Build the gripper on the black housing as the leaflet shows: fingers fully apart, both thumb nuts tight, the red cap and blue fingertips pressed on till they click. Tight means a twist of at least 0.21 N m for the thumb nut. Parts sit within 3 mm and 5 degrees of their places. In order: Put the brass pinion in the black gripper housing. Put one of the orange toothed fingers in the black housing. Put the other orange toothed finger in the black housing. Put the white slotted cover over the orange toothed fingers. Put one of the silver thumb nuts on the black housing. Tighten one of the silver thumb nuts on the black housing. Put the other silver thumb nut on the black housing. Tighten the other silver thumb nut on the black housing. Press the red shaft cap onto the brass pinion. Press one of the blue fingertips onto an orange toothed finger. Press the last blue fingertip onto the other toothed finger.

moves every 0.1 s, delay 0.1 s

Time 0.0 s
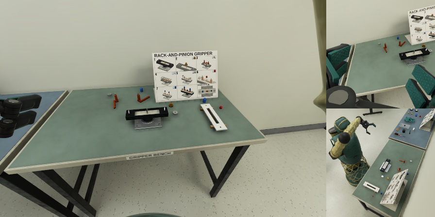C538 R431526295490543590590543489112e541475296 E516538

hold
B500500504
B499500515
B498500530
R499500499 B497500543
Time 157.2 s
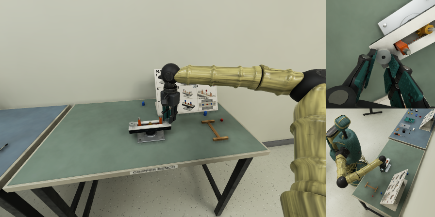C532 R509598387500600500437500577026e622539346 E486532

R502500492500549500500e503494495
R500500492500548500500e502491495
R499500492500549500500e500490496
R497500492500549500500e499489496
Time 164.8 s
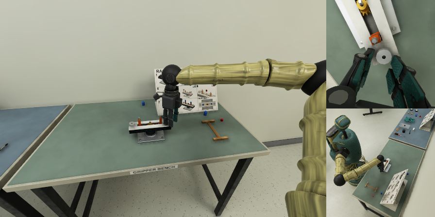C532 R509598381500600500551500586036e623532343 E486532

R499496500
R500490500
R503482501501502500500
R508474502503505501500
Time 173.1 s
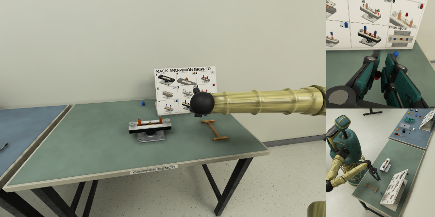C532 R541589397515558580598500481013e647541325 E486532

R450485487499489501500e474479518
R450484487500489500500e472478518
R450484487500489500500e470478517
R450484487500489500500e470479516
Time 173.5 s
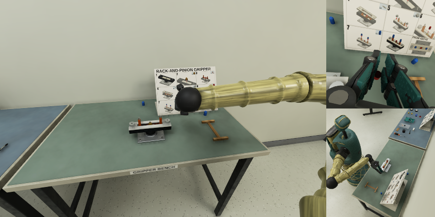C532 R519582391502558581600500497013e634531333 E486532

R451484487500489500500
R451484487500490501500
R451487487500490501500
R454501488500490500500
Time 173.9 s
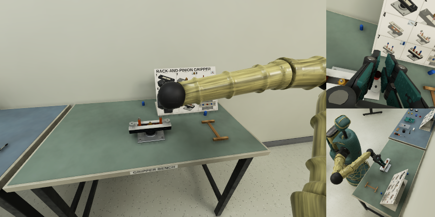C532 R497575385490558581599500512013e619522340 E486532

R461515490500491500500
R477525495500494501500
R491529498e491515514
R499523499
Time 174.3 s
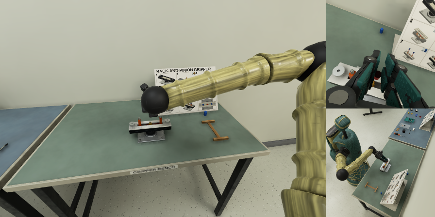C532 R483583381481558579597500523013e610523347 E486532

R500515500
R500506500
hold
hold
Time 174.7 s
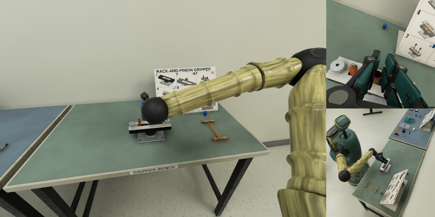C532 R483588381481558579597501523013e610526348 E486532

R500500500
hold
R500503500
R500505500
R500505500
